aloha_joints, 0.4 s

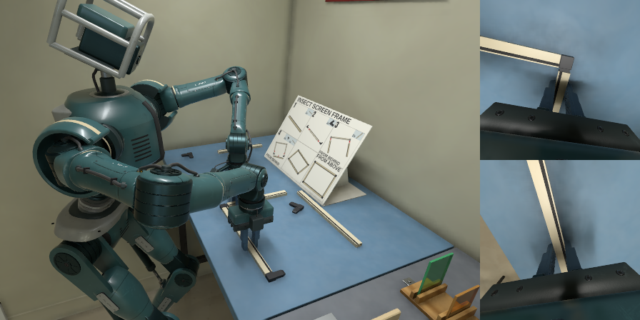R joints 99 35 -112 105 -87 72 -52, 436 -133 862, 0 0 -100, 86 50 0, 19. L joints 107 23 -120 113 96 -62 115, 376 64 862, 0 -1 -100, -50 87 -1, 19. Torso joints 356. Base. Camera 481 -791 1436, -10 89 -44, 99 12 1
[1.862, 0.395, -2.093, 1.978, 1.674, -1.086, 2.006, 0.18, 1.726, 0.605, -1.960, 1.832, -1.520, 1.253, -0.904, 0.18, 0.356, 0.000, 0.000, 0.000]

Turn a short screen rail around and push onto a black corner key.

[1.861, 0.387, -2.088, 1.990, 1.671, -1.085, 2.028, 0.00, 1.726, 0.605, -1.960, 1.832, -1.520, 1.254, -0.904, 0.00, 0.356, 0.000, 0.000, 0.000]
